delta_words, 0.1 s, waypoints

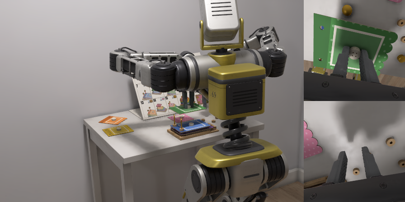R 241 596 1867, 0 100 0, 95 0 31, 29. L 132 537 1707, 0 100 0, 90 0 43, 20. Base. Camera 653, -2 29 96, 100 5 0

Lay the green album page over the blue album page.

R left 1 away 1 tipaway 0 L right 34 near 20 tipaway 0 close 20 B501500500
